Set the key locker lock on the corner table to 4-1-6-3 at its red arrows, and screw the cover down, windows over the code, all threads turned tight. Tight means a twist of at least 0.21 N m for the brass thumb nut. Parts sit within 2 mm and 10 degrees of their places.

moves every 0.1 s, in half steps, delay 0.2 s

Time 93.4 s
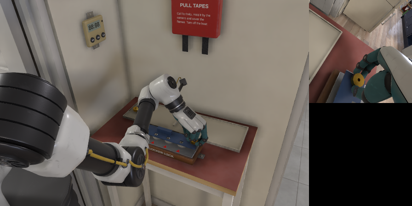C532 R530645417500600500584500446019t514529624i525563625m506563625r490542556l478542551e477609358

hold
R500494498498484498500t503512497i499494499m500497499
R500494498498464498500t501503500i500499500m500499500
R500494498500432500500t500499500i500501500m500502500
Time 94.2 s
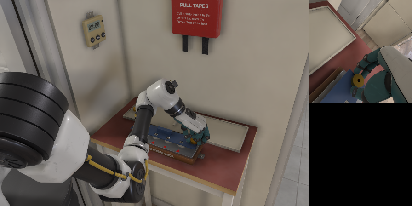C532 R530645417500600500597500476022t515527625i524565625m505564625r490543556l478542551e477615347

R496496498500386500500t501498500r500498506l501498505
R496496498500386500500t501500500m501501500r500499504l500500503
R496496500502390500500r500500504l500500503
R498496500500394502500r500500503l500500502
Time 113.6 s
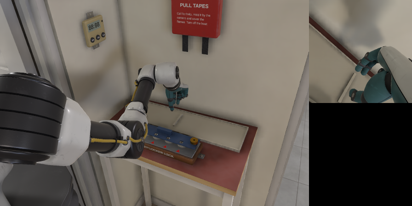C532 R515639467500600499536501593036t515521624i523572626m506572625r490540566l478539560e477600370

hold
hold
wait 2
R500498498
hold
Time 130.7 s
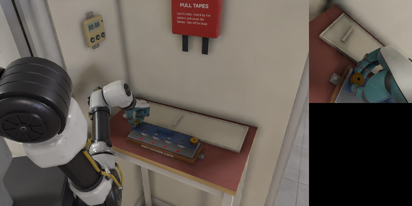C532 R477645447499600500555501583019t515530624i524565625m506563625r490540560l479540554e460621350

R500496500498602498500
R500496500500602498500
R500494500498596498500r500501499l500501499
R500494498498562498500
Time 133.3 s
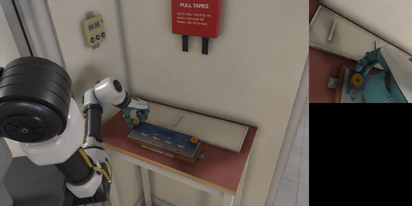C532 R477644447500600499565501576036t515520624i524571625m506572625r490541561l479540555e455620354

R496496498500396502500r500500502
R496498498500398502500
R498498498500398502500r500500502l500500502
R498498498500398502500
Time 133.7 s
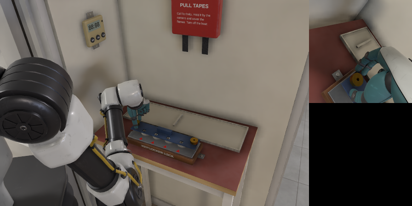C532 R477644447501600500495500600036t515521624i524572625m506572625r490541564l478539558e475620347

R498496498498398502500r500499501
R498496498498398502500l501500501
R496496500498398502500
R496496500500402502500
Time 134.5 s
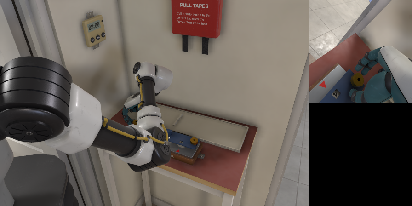C532 R477644447500600501402500522036t515521624i524572625m506572625r490540566l479539560e492605366

hold
R498498500500516500500t500506500i500495500m500495500
R498498500500536500500t500512500i500489500m500489500
R498498496500564498500i500489500m500489500
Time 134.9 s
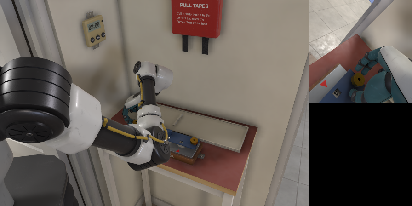C532 R477644447500600500402500521036t515521624i524572625m506572625r490540566l479539560e492605367

R498498496500588498500t500511500i500489500m500489500
R498498496502600500500t501503499i499500499m500500499l500500499
R498498496502602500500t503509496i498498498m500498497r500500498l500500498
R498500498500604500500t504516494i498495497m500495496r500500497l500500497
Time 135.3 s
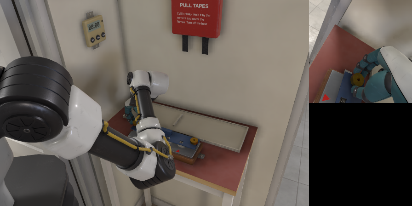C532 R477644447500600499426501568020t513528625i525564626m506564627r490540566l479539560e494609357

R498498500500604500500m500493497
R498496500500604498500t503515496i499491498m500492497r500500497l501500497
R498496500500602498500t502515496r500500497
R498496500500602498500m499493498l501501498
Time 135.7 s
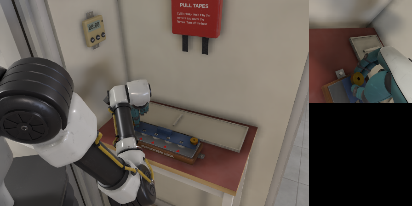C532 R477645447499600500493500600020t515530624i524565625m506564624r491540563l479539557e482618347

R498496500500602498500r500500497l500500498
R498496500500604498500
R498496500498602498500t502516495r499501497l500500498
R498496502498602498500
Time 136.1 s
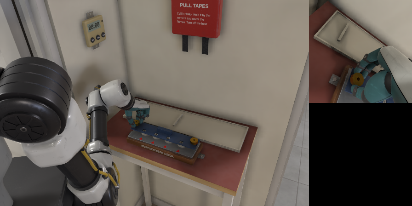C532 R477645447499600500563501578019t515529624i524564625m506563625r491540560l479540554e460621350

R498496502498604498500
R500496500498604498500t502517495i499494498m500495498r500501499l500501499
R500496500498596498500
R500494500498562498500
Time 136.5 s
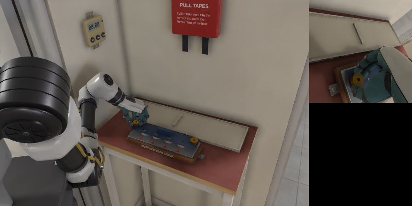C532 R477645447499600501599501514019t514529624i524564625m506563625r490541558l479540553e449616363

R502494500498524498500r500501499l500501499
hold
R502494498
R498496498500500500500
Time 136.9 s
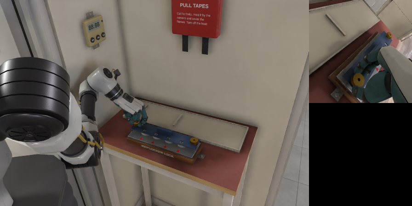C532 R477645447500600500597500477019t513529624i524564625m506563625r490542557l478542551e448609373

hold
hold
R500496498t505517495r499501499
R498496498500500500500
hold
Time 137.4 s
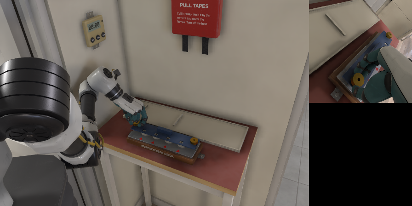C532 R477645447500600501597500477019t513529624i524564625m506563625r490542556l478542551e448609373

hold
hold
R500496498500498500500t503516495
R502496500498484500500t501508498i499497499m500497499
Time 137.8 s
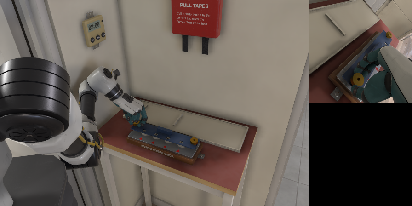C532 R477645447500600501597500477019t515529624i524564625m506563625r489543556l478542551e448609373

R502494500498464500500t500499500i500501500m500501500
R502494500500436500500t500498500i500502500m500503500
R502496498500412500500t500496500i500505500m500505500
R500496496500400498500t500494500i500507500m500508500r500499502l500499502
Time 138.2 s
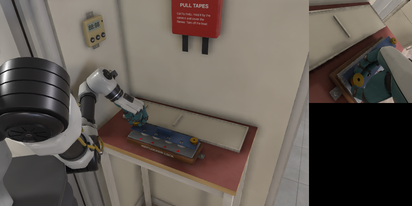C532 R477645447499600500600501495022t515527624i524565625m506564625r489543556l478542551e448611371

R498496496502398498500t500494500i500505500r500499503l501498503
R498498498502396500500t500497500r500498507l501498506
R498498498500398500500r500500505l500499504
R498498498500396500500m501500500r500499503l500500502
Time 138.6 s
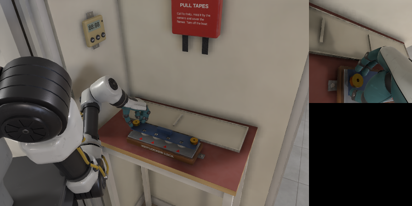C532 R477644447500600500578500562035t515521624i524571625m506572625r490541558l478540553e452619356

R498496498500396502500r500500502l500500502
R498496498500396502500i500501500r500500502
R496498498500398502500r500500502
R496498498500398502500r500500502l501500501
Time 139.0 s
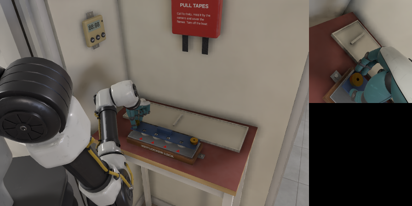C532 R477644447501600499514500599036t515521624i524572625m506572625r490541563l478540557e469621347

R496498498500396502500l501500501
R498496500500396502500r500500502
R498496500500396502500l500499501
R498496500498398502500
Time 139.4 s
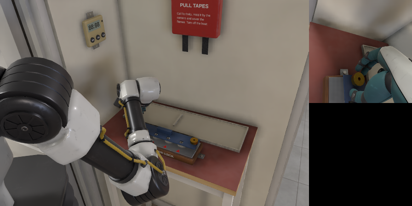C532 R477645447501600500442501582036t515521624i524572625m507572625r490541565l479540559e490614349

R498494500498404502500
R496494500500438502500
hold
R500496494498496500500
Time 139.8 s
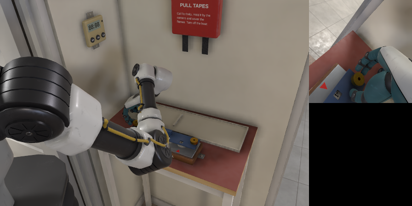C532 R477644447500600501403500525036t515521624i524573625m507572625r490541566l478539560e493606364

hold
hold
R498498500500516500500t500506500i500496500m500495500
R496498500500536500500t500512500i500489500m500489500
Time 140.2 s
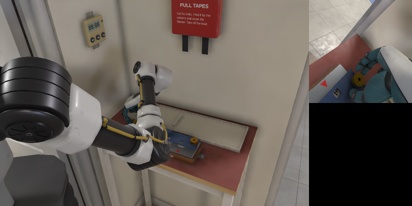C532 R477644447500600500402500521036t515521624i524573625m507572625r490541566l478539560e492605367

R498498498500564500500m500489500
R498498496500588500500t500511500i500489500m500489500
R500498496500600500500t501503499i500501500m499499499
R500498496500602500500t502509497i499499499m499496497r500500497l501501498
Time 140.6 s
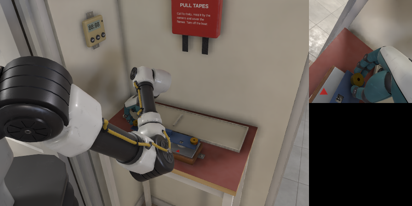C532 R477645447500600500415500553021t514528625i524565626m507565626r490541566l478539560e494608361

R498500498500602500500t504515494i498495497m499493495
R498498500502602498500t503515495i498493497r500500497l501501497
R498496500500604498500t502516495i499491497m500490496r500500497l501500497
R498496500500604498500i499491498m500491497
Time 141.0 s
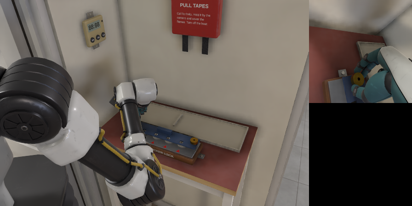C532 R477645447499600499474500596020t515530624i524565625m506565625r490541564l479540558e488615348

R498496500500604498500r500500497l500500498
R498496500500604498500i498492498r500500497l500500498
R498496500498604498500
R500496500498602498500t502517495r500501497l500501498
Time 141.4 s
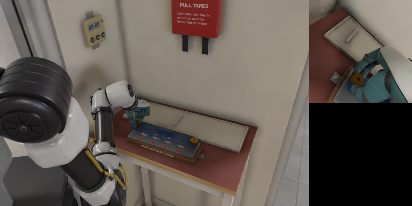C532 R477645447499600500547500588019t515530624i524564625m506564625r490540561l479540555e465621348

R500496500498604498500
R500496500498602498500
R500496500498602498500i499493498m500493498r500501498l500501498
R500496500498596498500
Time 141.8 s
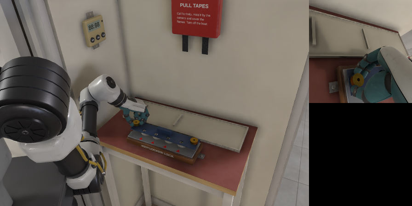C532 R477645447499600501595501532019t515529624i524564625m506563625r490541558l478541553e451618359

R500494498498562498500
R500494498498524498500t504518495r500502499
hold
hold
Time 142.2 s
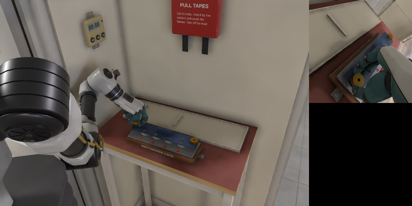C532 R477645447500600501598500479019t513529624i524563625m507564625r490542556l478541551e448610373

R502496498500484500500t504514497i499496499m499494498
R500496498500464500500t501505499i500498500m500498499r500499500
R500496498500436500500t499499500i500501500m500501500
R500496500500412500500t498497500i500503500m501504500
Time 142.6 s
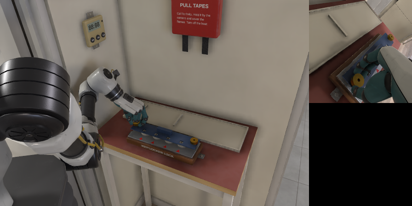C532 R477645447500600500599500485020t514528625i524563625m506563625r490543556l478542551e448610372

R500496498500402500500t499496500i500505500m500506500
R500498496500398498500t500494499i500507500m500508500r500500503l500499504
R498498498500396498500r500499503l500499503
R498496498500398500500t501498500i500504500m500503500r500498507l501498506
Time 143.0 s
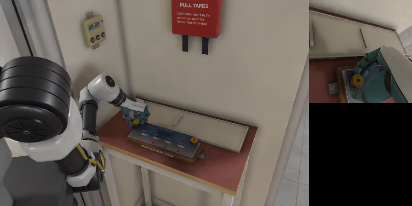C532 R477645447499600500589501546028t513524625i524567625m507568625r490542556l478541551e450617360

R498496498500398500500r500499504l500500503
R496498498500398502500l500500503
R496498498500398502500r500500502l500500502
R498496498500396502500t501500500
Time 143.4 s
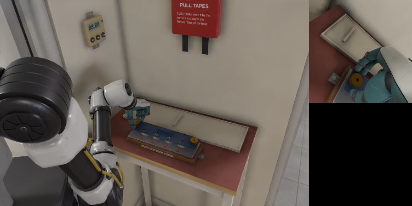C532 R477645447501600500535500594036t514521624i524572625m506573625r490541562l478540556e463621349

R496496498500396502500r500500502
R496498498500398502500r500500502l501500501
R498498498500398502500
R498496500500396502500
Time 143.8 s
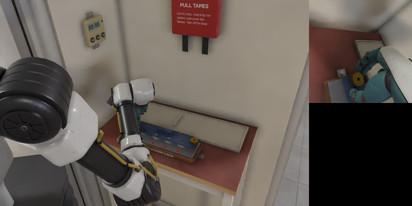C532 R477645447501600500461501592036t515521624i524572625m506573625r490541564l478540558e485616348

R498496500500398502500r500499501l500499501
R498494500498406502500
R498494500498438502500
R496494498
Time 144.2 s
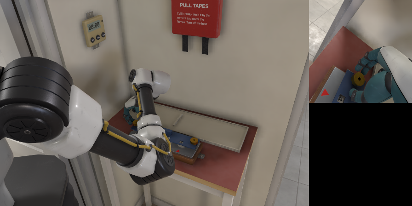C532 R477645447501600501409501542036t515521624i524572625m506573625r490540566l479539559e494608359

R498496496500496502500
hold
R500496496500500500500
R498496498500502500500t500506500i500495500m500494500
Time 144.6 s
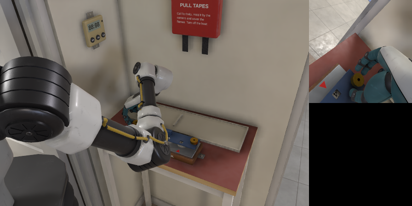C532 R477645447500600500403500524036t515521624i524572625m506573625r490540566l479539560e492605366

R496498500500516500500t500512500i500489500m500488500
R498498498500534500500t500512500i499489500m500488500
R498498496500562498500t500511500i499489500m500490500
R500498496500588498500t501505498i499499499m500499498l500501499
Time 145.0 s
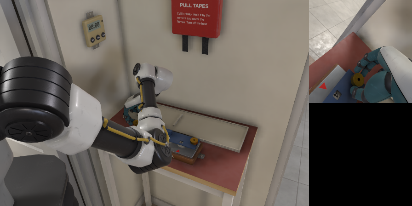C532 R477645447500600500405500532022t515528625i524566625m506565626r490540566l479539560e493606365

R500498496500600500500t502512496i499497498m499496497r500500497l501500498
R500500498500600500500t503517493i498494496m499494495l501500497
R498498498500602500500t503515495m499492496r500500497l501500497
R496496500502604498500t503516495i498489497m500490496r500500497
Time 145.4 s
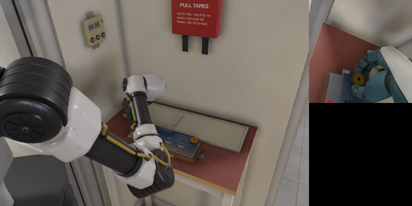C532 R477645447500600499435500576020t514530625i524565626m506565626r490540565l479539559e493611352

R496496500502604498500r500500497l500500497
R498496500500602498500i499490498m500492498r500500497
R498496500498600498500r500500497l500501498
R498496500498602498500t502517495r499500497l500501498
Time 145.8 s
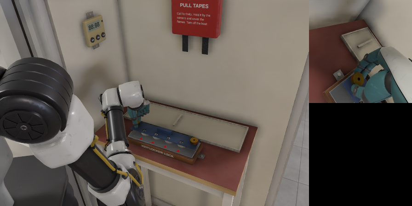C532 R477645447499600500513500599019t515530624i524565625m506563625r491540561l479539555e476620346

R498496500500604498500
R500496500500602498500
R500496500498600498500r500501499l500501499
R500496500498600498500
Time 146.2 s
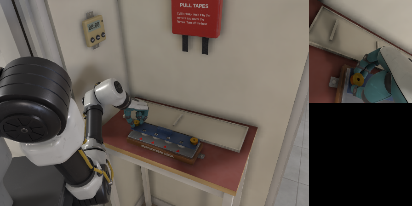C532 R477645447499600500577501564019t515530624i524564625m506563625r490539558l479540553e456620352

R500496500498604498500
R500496500498596498500r500502499l500501499
R500494500498562498500
hold
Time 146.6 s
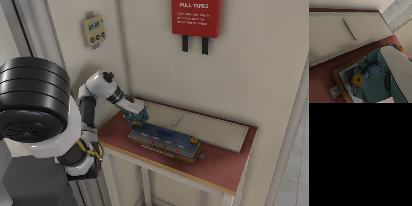C532 R477645447499600501600501495019t514529624i524563625m506562625r490540557l478541552e448613367

hold
hold
R498496498500500500500
hold
Rt505518494r499501499
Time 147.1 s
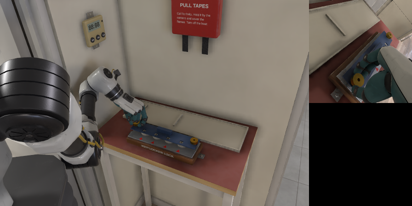C532 R477645447500600500597500477019t513529624i524563625m506562625r490542556l478542551e448609373

hold
hold
hold
hold
hold
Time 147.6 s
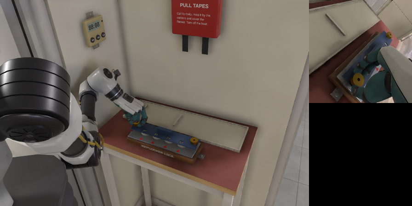C532 R477645447500600500597500477019t515529624i524564625m506562625r489543556l478542551e448609373

R500496498500484500500t503513497i499494499m500495498
R502496500500464500500t501504499i500498499m500499499
R502496500500436500500t500499500i500501500m500501500
R500496500500412500500t499497500i500503500m500504500
R500496498502400500500t500496500i500506500m500507500r500500501
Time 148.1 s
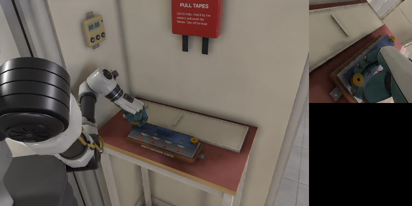C532 R477645447500600500599500489019t515528624i524564625m506562625r489543556l478542551e448611370

R500496496502396500500t500493500i500508500m500510500r500499502l500500503
R498496496502396500500t500493499i500505500m500507500r500498506l501498505
R498498498500396500500t500496500m500503500r500499504l501497505
R498498498500396500500t500500499l501498504
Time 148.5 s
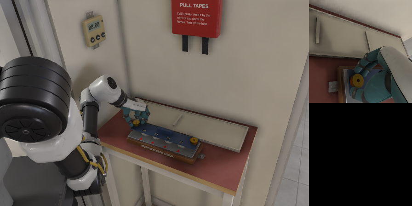C532 R477645447500600499583501556031t515523625i524570625m506569625r490542557l478542551e453619356

R498498498502396500500t500502500r501498503l500500503
R496498498502398502500r501498503l500500502
R496498498500396502500r500499503l500500502
R496496498498396502500r500500502
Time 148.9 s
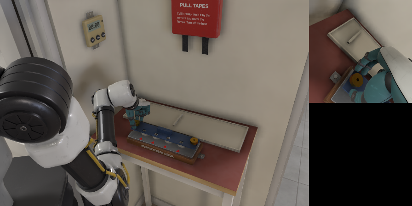C532 R477645447501600500522500598037t515520624i524572625m506573625r490541561l478539557e469621347

R498498498498396502500l501500501
R498498498498398502500r500501502
R498496498498396502500
R498496498498396504500
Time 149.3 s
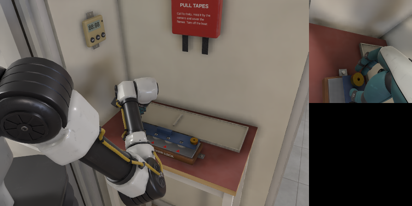C532 R477645447501600500448501586036t515521624i524572625m506573625r490539565l478539559e490614350

R498494498500402504500
R496494498500438502500
hold
hold
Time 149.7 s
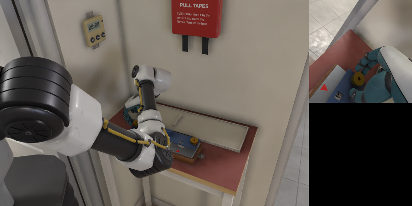C532 R477645447501600500404500528036t515521624i524572625m506573625r490540566l479539559e492606365

hold
hold
hold
R498498500500516500500t500511500i500488500m500489500
